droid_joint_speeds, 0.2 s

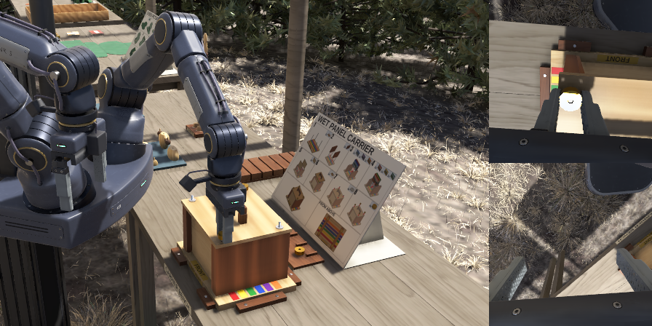R joints -15 -17 -28 115 -28 76 -7, 269 -372 1141, 0 0 -100, 0 100 0, 110. L joints -42 66 -5 70 -13 58 88, 467 -144 952, 0 0 -100, -64 77 0, 24. Torso joints 592. Base. Camera 800 -1221 1629, -24 88 -41, 96 27 2

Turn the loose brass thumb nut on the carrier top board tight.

[0.00, 0.00, 0.00, 0.00, 0.00, 0.00, 0.00, 0.00, 0.31, -0.01, 0.55, 0.01, -0.56, 0.10, -1.78, 1.00, 0.000, 0.000, 0.000, 0.00]
